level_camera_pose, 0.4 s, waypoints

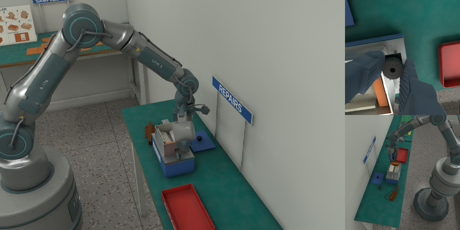R 26 744 1000, 0 100 -1, -16 -1 -99, 25. Base. Camera 898, -2 53 85, 100 3 0
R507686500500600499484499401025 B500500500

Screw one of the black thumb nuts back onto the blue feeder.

R504686502500600500413500450020
